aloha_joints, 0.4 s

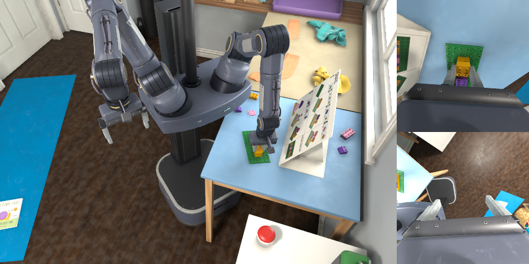R joints 9 -9 -11 102 -21 81 -17, 300 -401 1182, 0 0 -100, 0 -100 0, 110. L joints -29 62 -23 112 -1 23 -8, 359 118 812, -16 7 -99, -44 -90 0, 31. Torso joints 588. Base. Camera 956 -507 1886, -58 31 -75, 50 86 -3
[-0.509, 1.090, -0.401, 1.961, -0.014, 0.402, -0.144, 0.28, 0.153, -0.166, -0.191, 1.779, -0.365, 1.414, -0.305, 1.00, 0.588, 0.000, 0.000, 0.000]

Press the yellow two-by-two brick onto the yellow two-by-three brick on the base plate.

[-0.499, 1.114, -0.396, 1.952, -0.013, 0.387, -0.144, 0.00, 0.152, -0.165, -0.191, 1.778, -0.365, 1.414, -0.305, 1.00, 0.587, 0.000, 0.000, 0.000]
